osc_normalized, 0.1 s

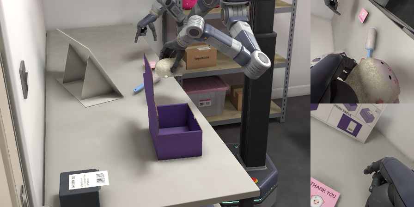R 461 -179 152, 0 0 -100, 99 14 0, 63, tips 15 -5 124, 15 102 125, 6 44 75, -10 40 66, -22 39 60. L 389 354 178, 40 7 -91, -17 99 0, 53, tips 16 -12 125, 21 -80 126, 4 -80 126, -12 -78 122, -28 -76 110. Base. Camera 587 2074 792, -7 -91 -41, -100 9 -3

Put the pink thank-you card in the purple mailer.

[-0.012, 0.005, -0.074, -0.001, 0.004, 0.008, -0.23, 0.001, 0.005, 0.007, 0.000, -0.027, 0.006, 0.000, 0.000, 0.000, 0.000, 0.000, 0.000, 0.000, 0.000, 0.000, -0.005, -0.002, 0.001, 0.000, 0.000, 0.000, 0.19, 0.005, -0.008, -0.007, 0.000, 0.000, 0.000, 0.000, 0.000, 0.000, 0.000, 0.000, 0.000, 0.000, 0.000, 0.000, 0.000, 0.000, 0.000]
